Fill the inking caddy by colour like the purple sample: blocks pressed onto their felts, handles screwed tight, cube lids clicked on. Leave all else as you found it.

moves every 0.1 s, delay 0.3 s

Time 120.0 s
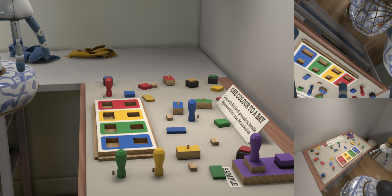C521 R427572505499600500468500595142t500418647i571541647m429541647e369473549

hold
B503496495
B511486482
B521473465
B528463452
B531458446
B530459447
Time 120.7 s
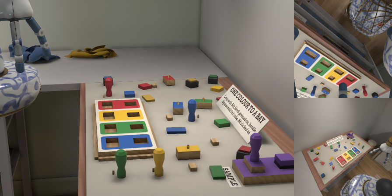C521 R428571501499600500471500596142t500418647i571541647m429541647e371473548

B525466456
B517477471
B507491488
hold
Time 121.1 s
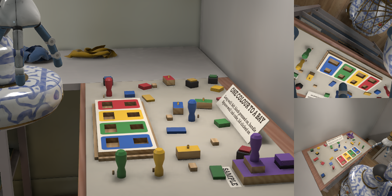C521 R436572479499600500486500599142t500418647i571541647m429541647e386473535

hold
hold
hold
hold
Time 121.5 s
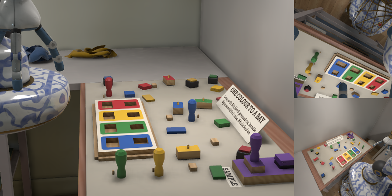C521 R437571474499600500490500599142t500418647i571541647m429541647e391473530

hold
hold
R505504501500501500500t500503500i497499500m503498500
R512508503500502500500t500509500i493496500m507496500
R521511505500503500500t500512500i490494500m510494500
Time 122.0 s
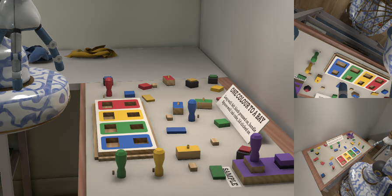C521 R437572474499600500490500599142t500418647i571541647m429541647e391473530

R528512506500504500500t500510500i491494500m509495500
R532512507500505500500t500508500i491495500m509495500
R533511507500505499500t500506500i491495500m509495500e561502521
R533511506499505499500t500505500i491495500m509495500e550506516
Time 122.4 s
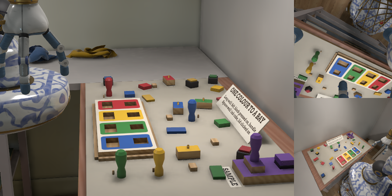C521 R442575475499600500493500600131t500427647i564537647m436537647e398472530

R531511506500505499500t500506500i491495500m509495500
R531511506500505499500t500507500i491495500m509495500
R532511507500506499500t500508500i491494500m509494500
R533510507500506499500t500508500i490494500m510494500
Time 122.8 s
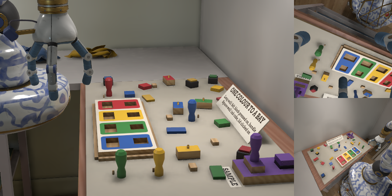C521 R455580478499600500500500600108t500436647i553531647m447531647e423472537

R532510507500505499500t500508500i490494500m510494500
R531511507500505499500t500508500i490494500m510494500e527512507
R531511507500505499500t500508500i489494500m511494500
R532511507500505499500t500510500i495497500m505497500
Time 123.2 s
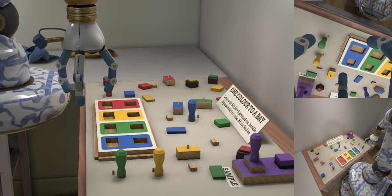C521 R469585480499600500509500600086t500445647i542524647m458524647e437477540

R532511507500505499500t500512499i495497499m505497499
R532511507500505500500t500512500
R531511507500505500500t500503499i492496498m508496498
R531512507500505499500t500511496i481489493m519489493e522516506
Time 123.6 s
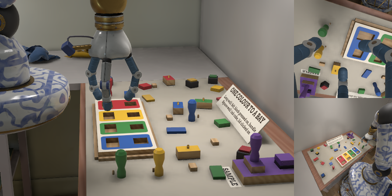C521 R482590483499600500516500599061t500455647i531518647m469518647e449482542

R531512507500505499500t500501500i499500500m501500500
R532512507500505499500t500510498i494496498m507496498
R531513506500505499500t500498502i510506504m490506504
R530513506500505499500i507504502m493504502
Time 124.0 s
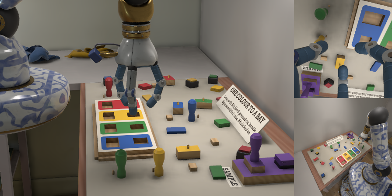C521 R495595485499600500524500597042t500466646i523513645m477513645e459489544

R530514507499505499500
R530515507499505499500e518521504
R529516506500505499500e518523503
R528518506500505499500
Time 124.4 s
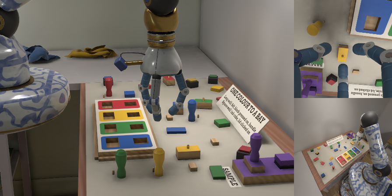C521 R509601488499600500531500595042t500469646i525514646m476514646e467497544

R525519506500504499500
R518518504500503499500
R511516502
R505509501
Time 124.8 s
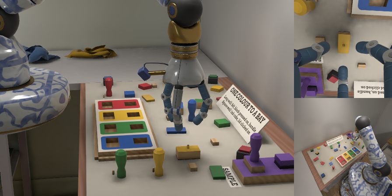C521 R521609490499600500538500592048t500468646i528516646m472516646e475506545

hold
hold
hold
hold
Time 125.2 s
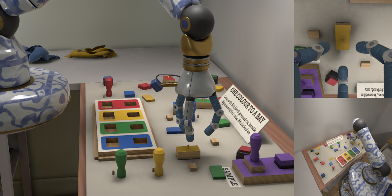C521 R527615491500600500541500591048t500468646i528516646m472516646e479512545

R498504499500501500500
R497510499
R497517499500501501500
R497521499500501501500t500503500i498499500m502499500
R498520500t500508500i493496500m507496500e507512500
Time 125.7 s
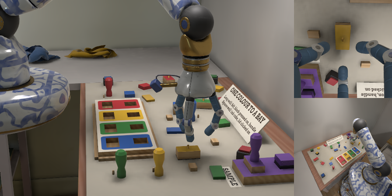C521 R526616491500600500541500591048t500468646i528516646m472516646e479512544

R499515500t500512500i490494500m510494500
R500508500t500512500i490494500m510494500
Rt500503500i498499500m502499500
Rt500507496i490494495m509495495
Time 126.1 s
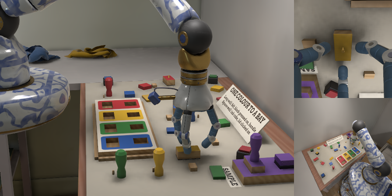C521 R525624491499600500543500590043t500471647i526515646m474515646e481516544

Rt500515492i480488488m519489488
Rt500520489i475484484m525485484
Ri476485485m524486486
hold
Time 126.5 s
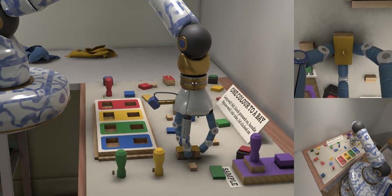C521 R525625491499600500543500590032t500477647i521513647m479512647e482517544

Rm522487487
R500499500
R500494502
R499489505500502500500
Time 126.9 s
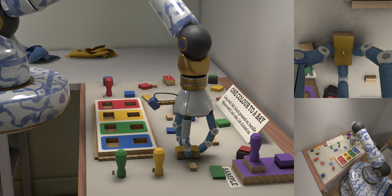C521 R525626491499600500543500590029t500478646i520512646m481511645e482517544

R495487518500507500500
R493488531500512500500
R491490541500516500500e487487533
R490492545501518500500i477484485e485489536
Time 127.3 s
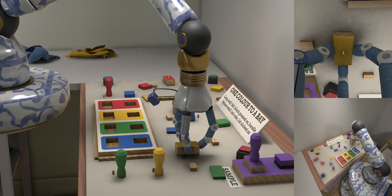C521 R525623492499600500545501589029t500478646i520512646m481511645e481516545

R489493547501519500500e484490536
R489494548500519500500
R489495548500519501500
R489496548501518501500
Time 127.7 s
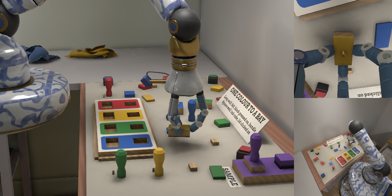C521 R521619510500600500565500576029t500478646i520512646m481511645e476510558

R489496547501518500500e479496532
R489497548501519500500e478498533
R489497547501519501500e478499530
R489497547501519501500e477500528
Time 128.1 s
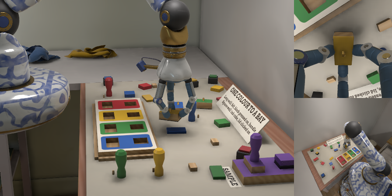C521 R517616530499600499583501556029t500478646i520512646m481511645e468506572

R488498547500518500500i477483485m522488487e476501527
R489498547500518500500e475502526
R489498547501518500500e476504525
R489499547501519500500
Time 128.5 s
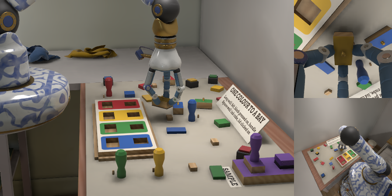C521 R513615550499600499595501530029t500478646i520512646m481511645e458505586

R488500547500519501500
R489501547500518501500
R490502543501517500500e478509519
R491503537501515500500
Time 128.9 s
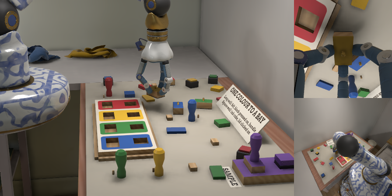C521 R508615570499600499600501503029t500478646i520512646m481511645e447506597

R494505526500510500500
R496506516500506500500
R498504507501503500500
hold
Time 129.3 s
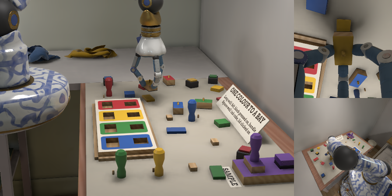C521 R505616587499600499598501480029t500478646i520512646m481511645e438510606

hold
hold
R500501498501500500500
R500504497
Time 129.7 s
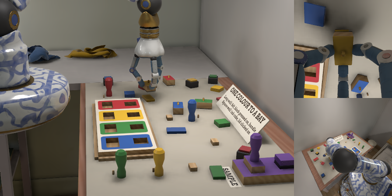C521 R504617590499600499597501476029t500478646i520512646m481511645e437512607

R500508496501500501500
R500511497501501501500i477483484m521487488
R500511498
R499509499
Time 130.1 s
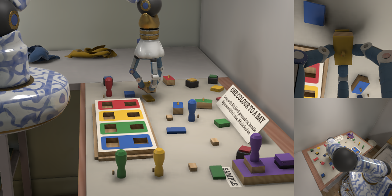C521 R504619589499600500597501476029t500478646i520512646m481511645e437512607

R500507500
R500507500
R500506500
R500507500
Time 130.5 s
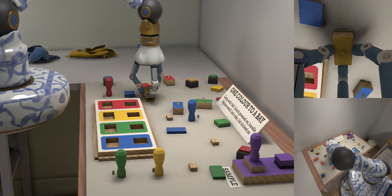C521 R504623589498600501597502475029t500477646i520511645m481511645e440513607

R500508500
R500506500i476487487m522487487e500505503
R499499500e497501502
R499491500e495496499
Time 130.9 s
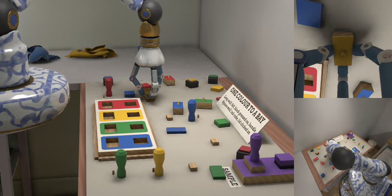C521 R504624589498600501597502475028t500477645i520511645m482510644e441514607

R500484500e494492497
R500481499e494490497
R500488500e496493498
R500495500e498498500
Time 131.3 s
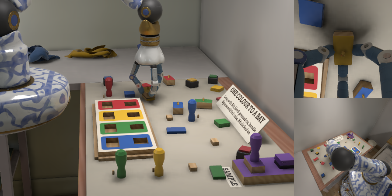C521 R504622589498600501597502475028t500478645i520512645m482510644e440514607

hold
Ri476485486m522488487
hold
R500502500500499500500
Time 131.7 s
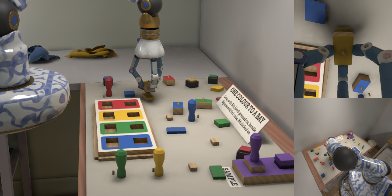C521 R504617589498600501597502475028t500478645i520512645m482510644e438511606

R500505500
R500508500501499500500
R500510500
R500510500
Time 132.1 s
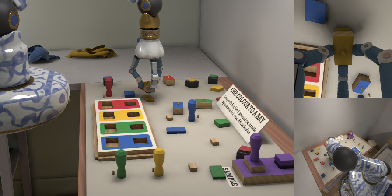C521 R504618589498600501597502476028t500477645i520511645m482511644e438511606

R500508500
R500507500
R500507500
R500507500
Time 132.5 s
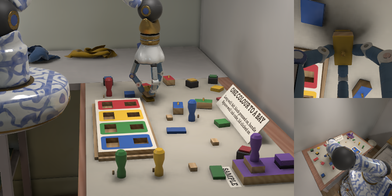C521 R504622589498600502597503476028t500477645i520511645m482511644e440513607

R500507500
hold
R500505501
R499498501
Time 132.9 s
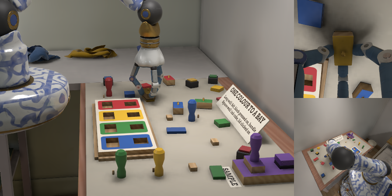C521 R504624589498600502597502476028t500478645i520511645m482510644e441514607

R499491500
R500484499e493493499
R500481499e492493499
R500487500
hold
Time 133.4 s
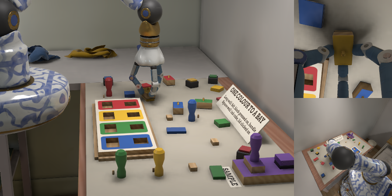C521 R504623589498600502597503476028t500478645i520511645m482510644e440513606

hold
hold
R497496496
R494492491500501500500
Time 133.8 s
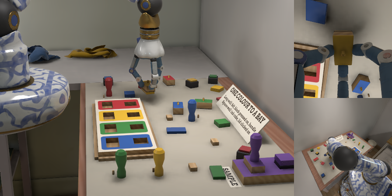C521 R504617589498600502597502477028t500478645i520511645m482510644e438511606

R488491481500502500500
R482491471500503500500
R477493462500505500500e495482488
R474495457501506501500e497482487
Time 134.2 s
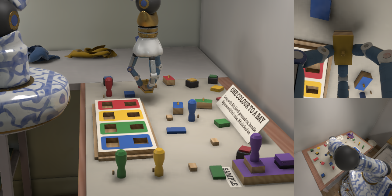C521 R502615586498600502597502476028t500478645i520511645m482510644e437509605

R473497455500505501500e499483485
R472499454500505501500e501484484
R471501454500506500500e505486483
R473503455500506500500e509489483
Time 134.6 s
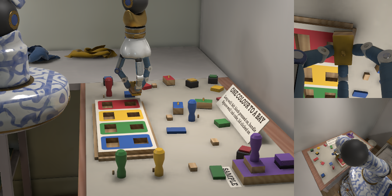C521 R492612570498600503595503469028t500478645i520511645m482510644e435501600

R475505458499505501500
R479507465499504501500
R486508476
R492508486500502500500
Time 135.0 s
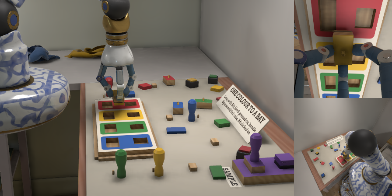C521 R479613552499600504592503462028t500478645i520511645m482510644e436495592

R496506494
R499502498
hold
hold
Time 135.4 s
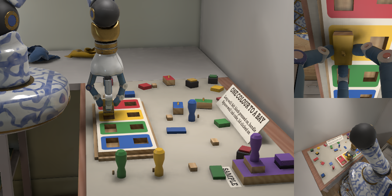C521 R473616543499600504591503458028t500478645i520511645m482510644e442493586

R501500499499500500500
R502502497
R502503497499500500500
R502504499
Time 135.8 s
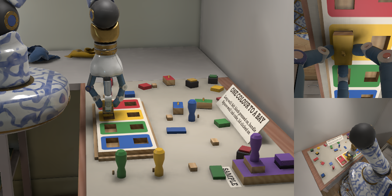C521 R473616543498600504591503458028t500478645i520511645m482510644e443493586

R501505500
R500506500
R500506500
R500505500
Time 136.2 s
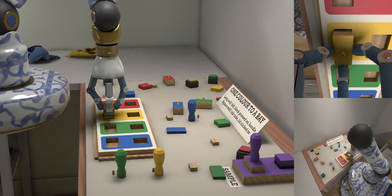C521 R474618542498600502591502458028t500478645i520511645m482510644e444495587

R500504499
hold
R500500500
hold
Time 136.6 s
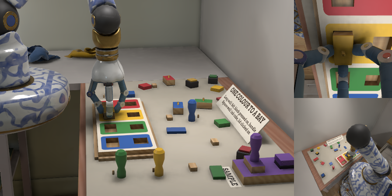C521 R474620542498600502591502458028t500478645i520511645m482510644e446496587

hold
R500503500e502504503
R500506500
R500507500
R500507500
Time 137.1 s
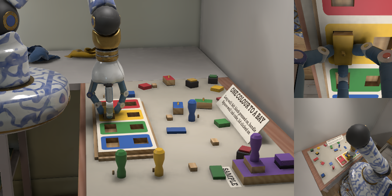C521 R474621542498600502591502458028t500478645i520511645m482510644e447496587

R500507500
Rt500514494i481490491m516491492
R500503501t500505498i493496497m505497498
R500500501t500499500i501500500m499500501
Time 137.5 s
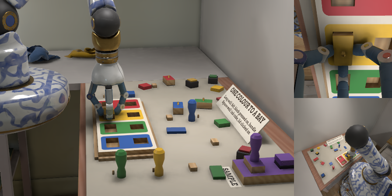C521 R474622542499600503591502458028t500478645i520511645m483510643e448497587

R500499500t500499500m499501501
R500499500t500498500i502500500m498501500
R500499500t500498500m498501500
Ri501500500
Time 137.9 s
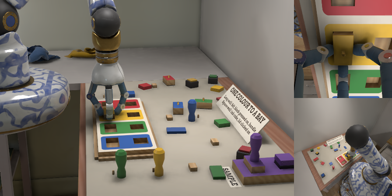C521 R474622542498600502591502458031t500476645i521513645m482511644e448497587

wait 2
R500493500
R502485501500502500500
R511479506500510500500t500499500i501500500m498501501
R523477512499519501500t500496501i503502501m495503502e486504516
R535481518499528501500t500495501i504503501m494504502e494516524
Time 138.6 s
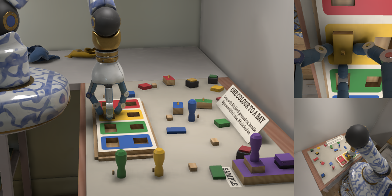C521 R474620542498600502591502458035t500474645i523513646m480512644e446496587

R543486522499535501500m495503502e503525525
R548491524500538501500m496502501e511529522
R548495524500539501500t500499500i502501500e515531518
R549498524500539501500t500499500e518532514
